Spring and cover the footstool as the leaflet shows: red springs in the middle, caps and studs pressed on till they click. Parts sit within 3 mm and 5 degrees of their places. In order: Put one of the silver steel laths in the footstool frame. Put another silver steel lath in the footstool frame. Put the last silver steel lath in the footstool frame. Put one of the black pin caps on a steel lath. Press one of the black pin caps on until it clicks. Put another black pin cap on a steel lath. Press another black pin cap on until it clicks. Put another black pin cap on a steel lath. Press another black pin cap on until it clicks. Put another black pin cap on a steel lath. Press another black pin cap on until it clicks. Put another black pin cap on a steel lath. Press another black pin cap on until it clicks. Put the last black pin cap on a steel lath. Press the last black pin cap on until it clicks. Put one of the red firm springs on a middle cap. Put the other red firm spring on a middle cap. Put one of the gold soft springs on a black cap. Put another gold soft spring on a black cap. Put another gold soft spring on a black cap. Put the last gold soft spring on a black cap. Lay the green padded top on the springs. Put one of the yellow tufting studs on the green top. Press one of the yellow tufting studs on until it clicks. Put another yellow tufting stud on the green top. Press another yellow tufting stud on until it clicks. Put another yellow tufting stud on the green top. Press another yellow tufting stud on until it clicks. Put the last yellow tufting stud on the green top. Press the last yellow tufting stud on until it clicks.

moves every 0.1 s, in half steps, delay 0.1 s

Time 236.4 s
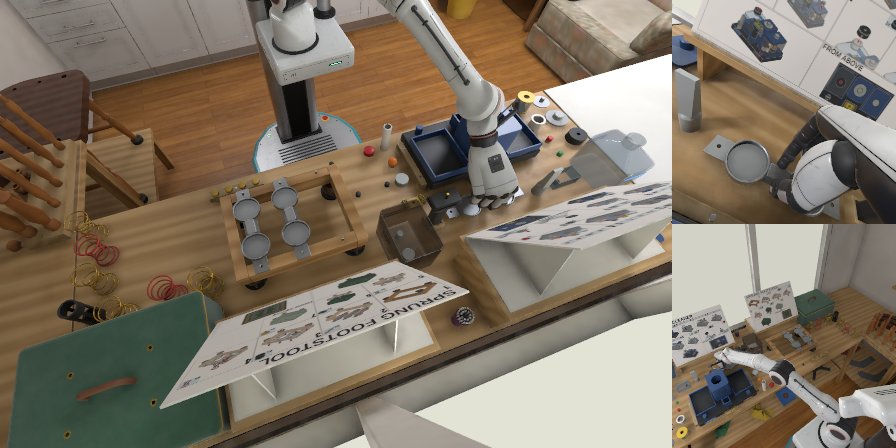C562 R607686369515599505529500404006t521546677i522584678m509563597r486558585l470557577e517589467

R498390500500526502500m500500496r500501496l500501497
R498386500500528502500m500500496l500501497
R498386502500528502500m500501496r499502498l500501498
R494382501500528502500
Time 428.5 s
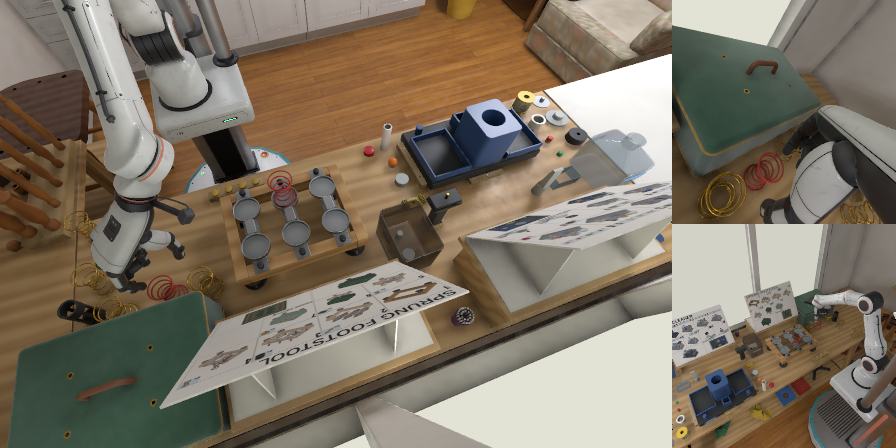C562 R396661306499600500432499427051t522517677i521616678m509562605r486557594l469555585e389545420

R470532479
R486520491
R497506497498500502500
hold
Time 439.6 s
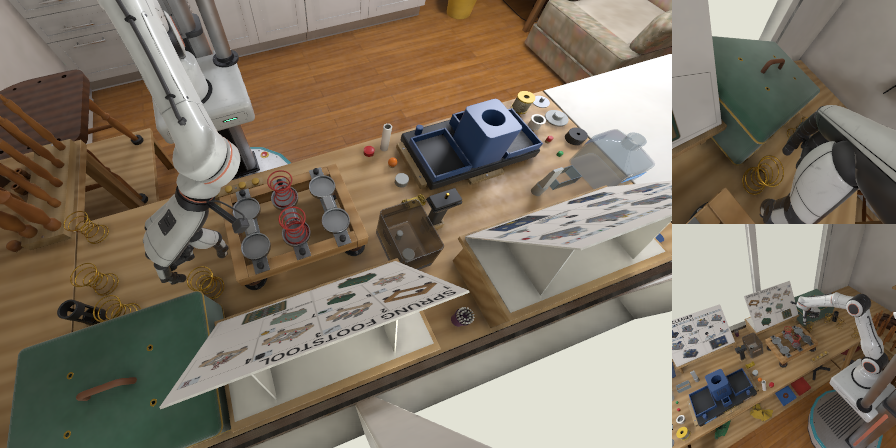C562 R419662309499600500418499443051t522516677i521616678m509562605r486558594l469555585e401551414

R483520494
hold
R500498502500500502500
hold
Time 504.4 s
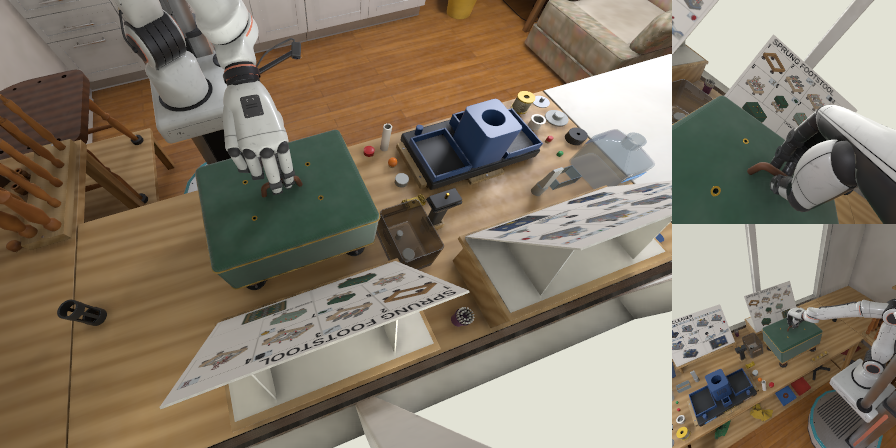C562 R469631347503598478529478407005t521551676i533577677m508578678r486561579l469559572e382535454

hold
hold
R498494502
hold
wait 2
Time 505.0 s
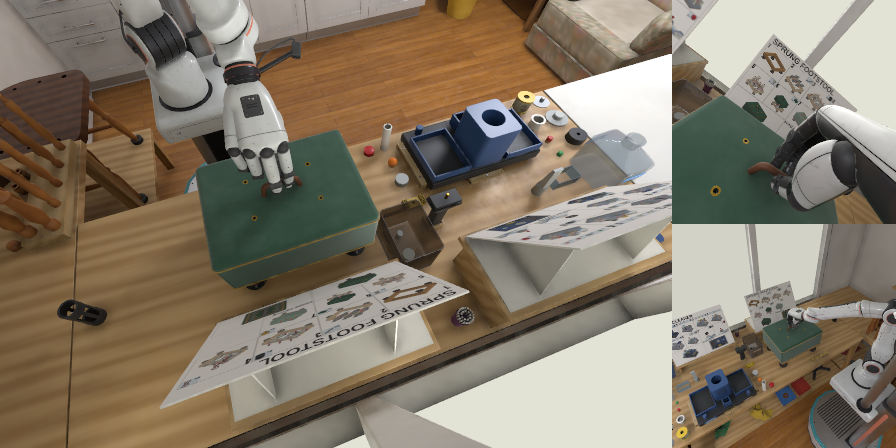C562 R469631347503598478529478407005t521551676i533577677m508578678r486561579l469559572e382535455

R498494502
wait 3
Rt505536485m500483491
R498500502t502518494i498491497m500492496
R498504500t499500500i500501500m499500500
R498506500t500499500m499501500
Rt500499500i500502500m499502500
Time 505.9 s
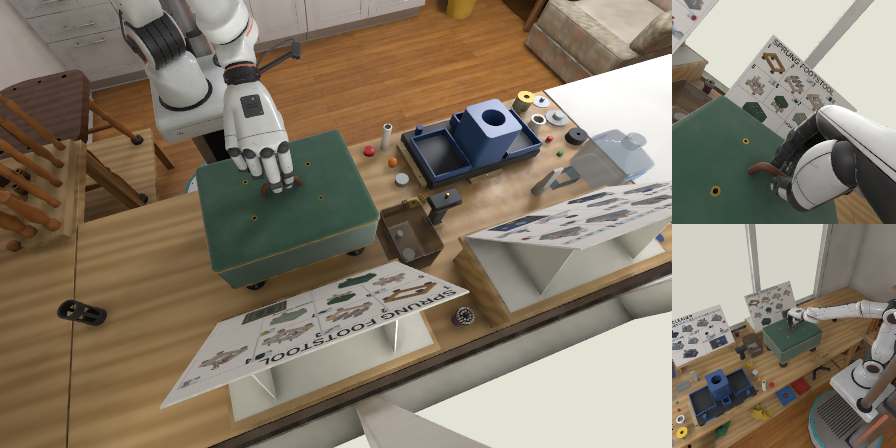C562 R469632347503597478529478407008t520549677i533578678m508579678r486561579l469559572e382535454

Rt500499500i500502500m500502500
Rt500498500i500503500m500503500
Rt501492500i500510500m500510500r500499502l500499502
Rt501488500i500515500m501515500r500497509l500497507
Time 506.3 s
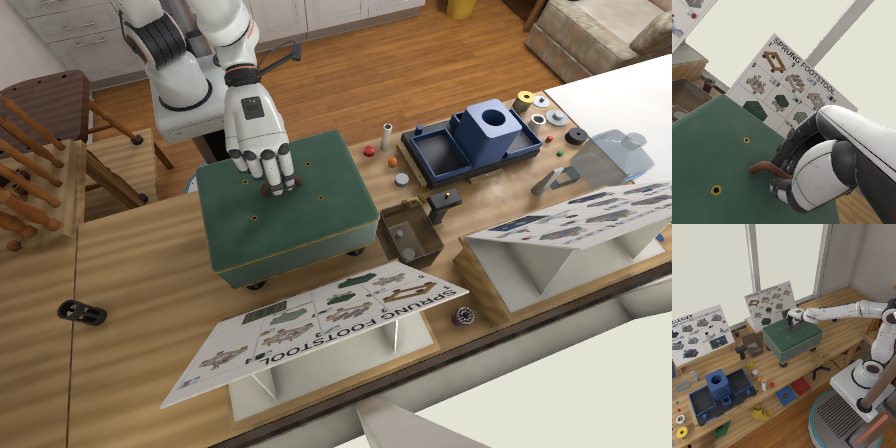C562 R469632347503598478529478407014t520547677i533581678m508582678r486561579l469559572e383535454

Rt501486500i500516500m501516500r500498506l500498505
Rt500492500r500496506l501498508
Ri500505500r500497505
Rl501500505
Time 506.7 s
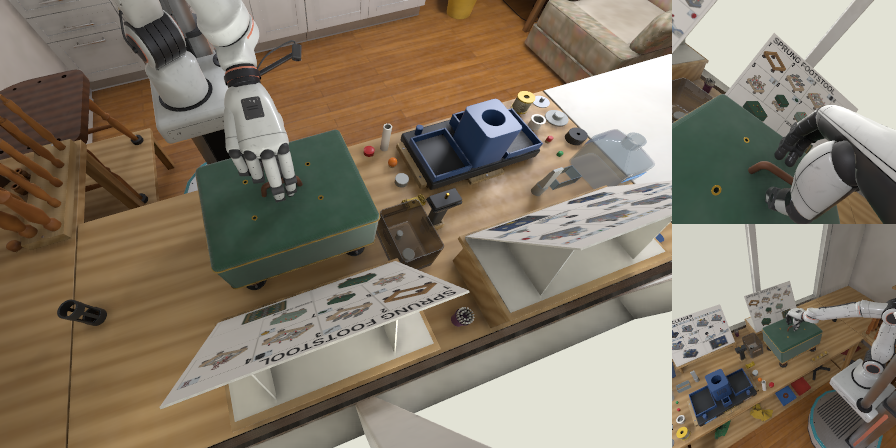C562 R469632347503598478529478407045t521533676i533599678m509600678r486557588l469555581e383535454

Rr500500503
Rr500501502l501500502
Rr500501502
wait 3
R498488502
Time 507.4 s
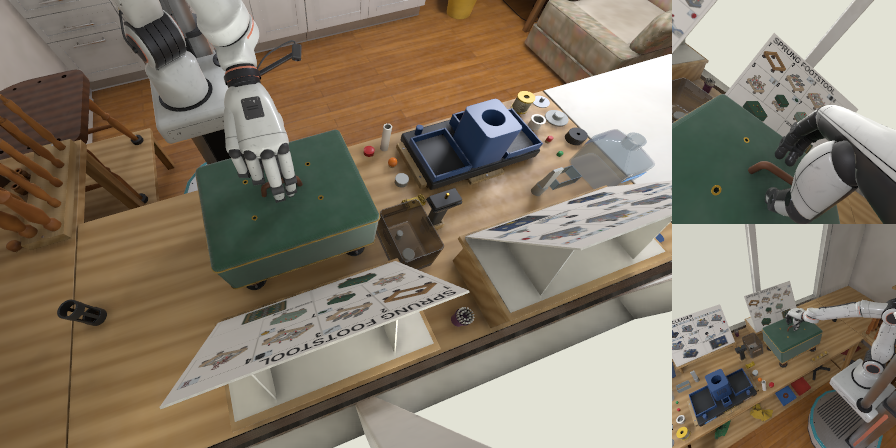C562 R469632347503598478529478407046t521532677i533600678m509600678r486557593l470555585e383535454

R498472502
R498460502
R498458500
R498468500
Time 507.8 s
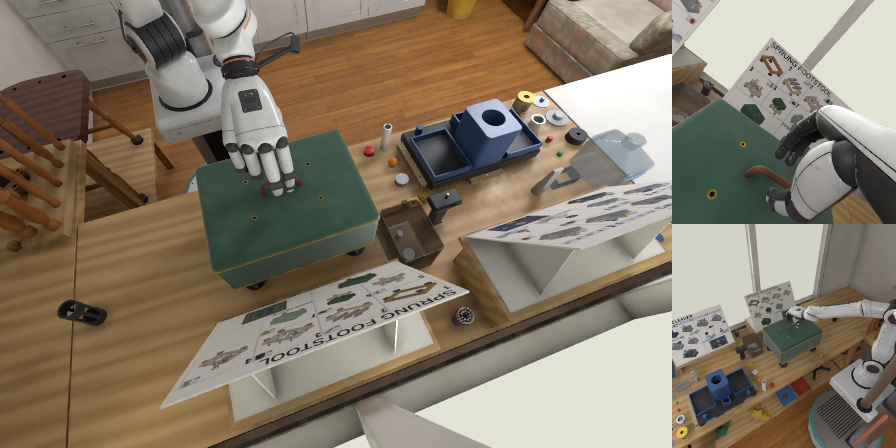C562 R469629347503598478529478407046t521532677i533600678m509600678r486557593l470555585e381534456

hold
hold
hold
hold
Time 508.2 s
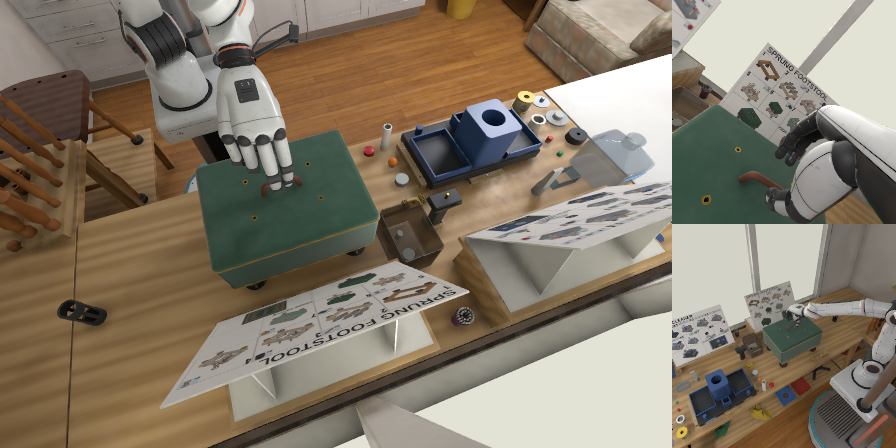C562 R469623347503598478529478407046t521533677i533600678m509600678r486557593l470555585e380534456

hold
R500498500
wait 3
Rt500498500i500503501m500498499
Rt500487502i498516503m499484489
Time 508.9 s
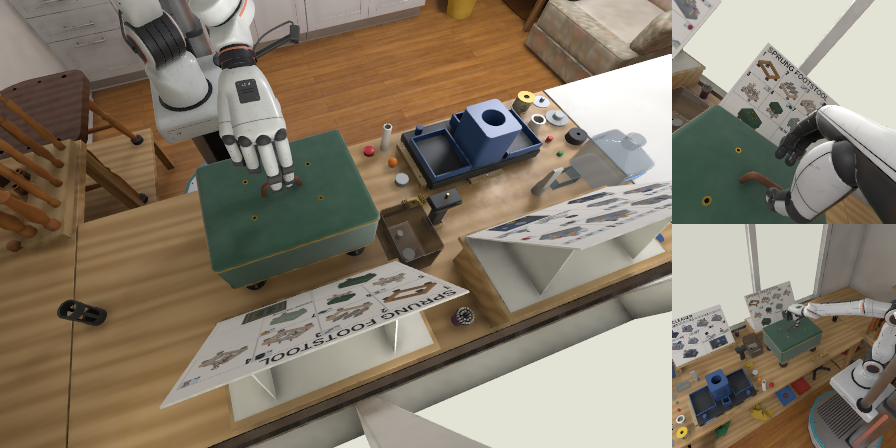C562 R469624347503598478529478407046t521532677i533600678m509600678r486557593l470555585e380534456

Rt500470503i495528503m498465464
Rt501464500i491538498m500466448
Rt500468496i492530495m500485450
Rt500481496i497517496m500497468
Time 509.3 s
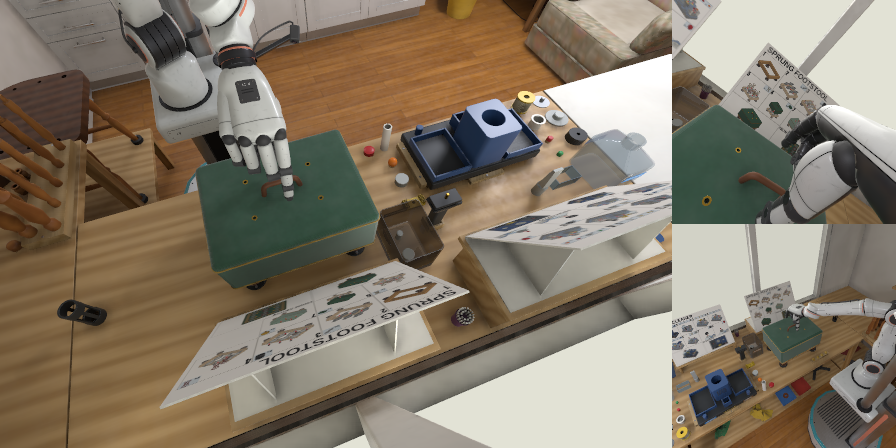C562 R469624347503598478529478407081t522498678i526638679m507562630r486557593l470555585e380534456

Ri497506498m501498487
Rm501499493
hold
hold
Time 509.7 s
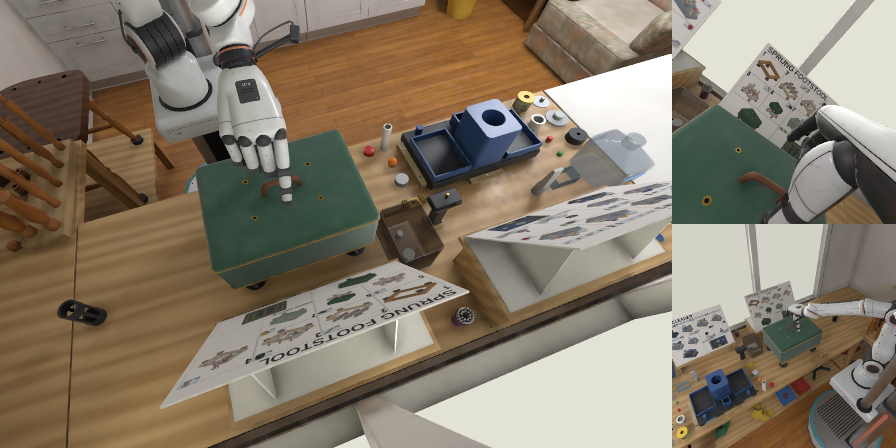C562 R469624347503598478529478407099t521484675i522648676m509561606r486557593l470555585e380534456

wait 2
Rt500503501i500489502
Rt500509501i500484502
Rt500511501i500484501
Rt500511500i500487500
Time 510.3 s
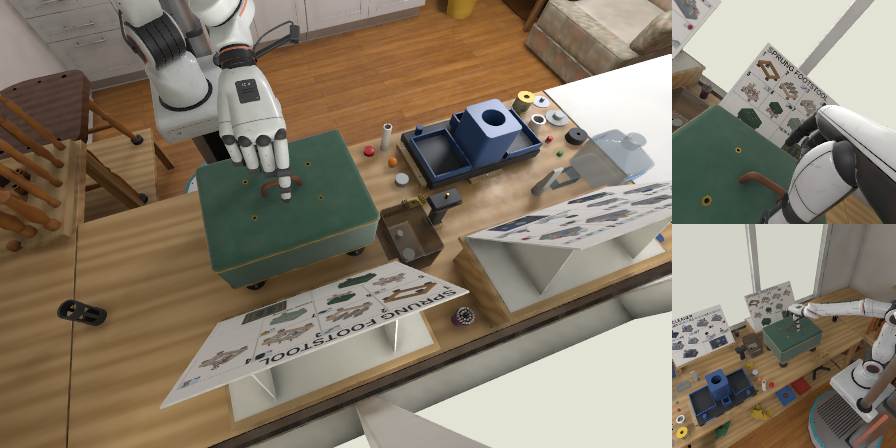C562 R469624347503598478529478407085t521491677i522634678m509562605r486557593l470555585e380534456

Rt500511500i500488500
Rt500512500i500487500
Rt500513500i500488500
Rt500512500i500488500
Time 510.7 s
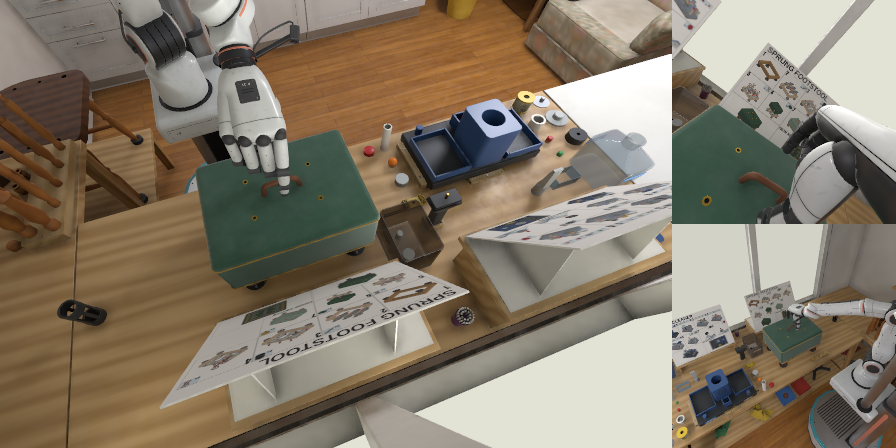C562 R469624347503598478529478407062t521506677i522617678m509562605r486557593l470555585e380534456

Rt500511500i500488500
Rt500511500i500488500
Rt500510500i500495500
Rt500510500i499495500
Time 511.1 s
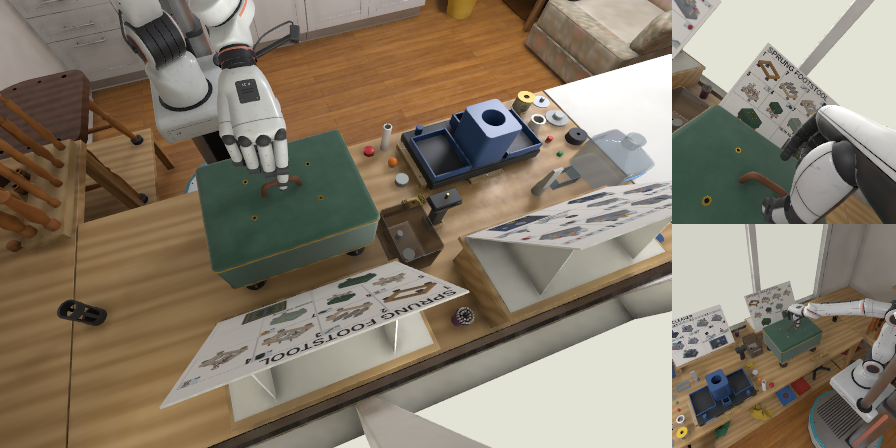C562 R469624347503598478529478407039t521521677i522602678m509561605r486557593l470555585e380534456

Rt500510500
Rt500504499i500493499l500500499
Rt500499500i500499500
Rt500503500
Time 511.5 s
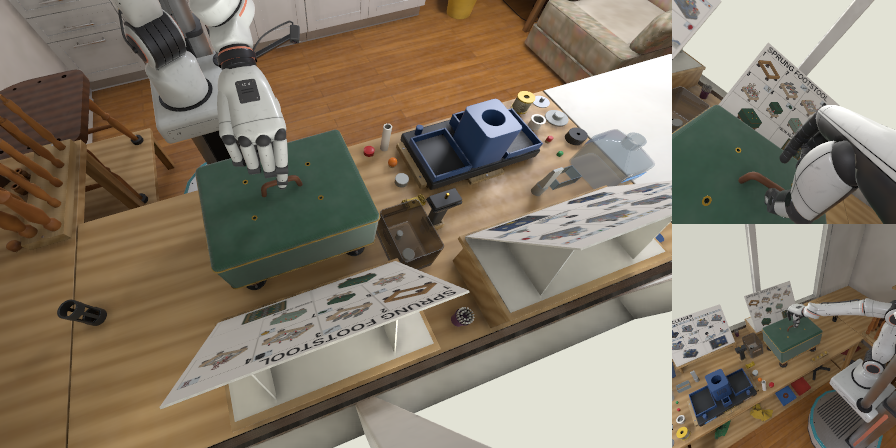C562 R469624347503598478529478407028t521531676i522597678m509561605r486557593l470555584e380534456

Rt501513498i501489497m500500498r500501498l500500499
Rt500501500i500501500m500500499r500501500
Rt500499501m500501501r500500501l500500501
Ri499506501
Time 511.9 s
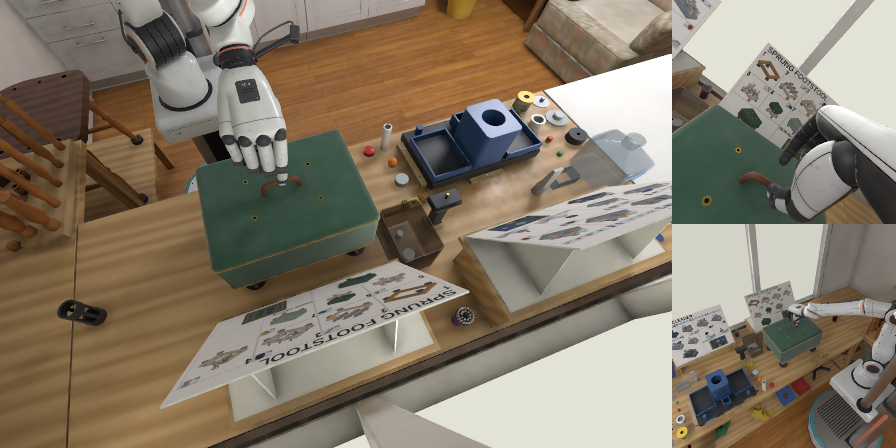C562 R469624347503598478529478407022t522535676i522596677m509561604r486557593l470555584e380534456

hold
hold
hold
B499503500
B498510500
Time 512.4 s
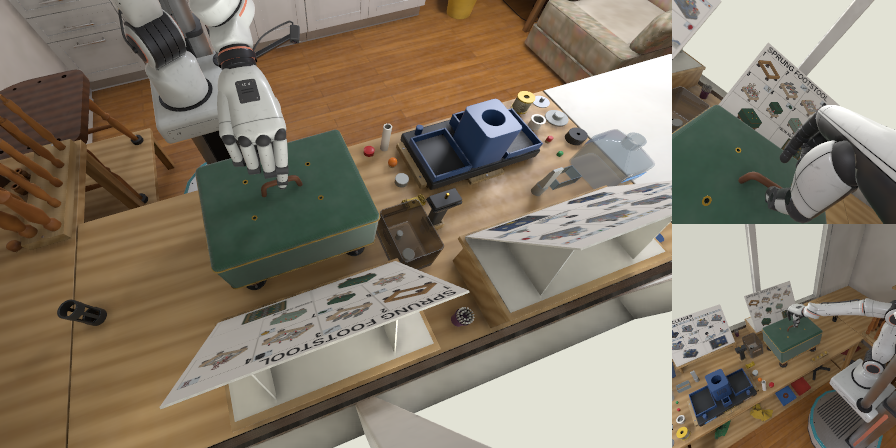C562 R469624347503598478529478407026t521534677i522599678m509562605r486557594l469555585e380534456

B495519499
B493528499
B491536499
B490544498
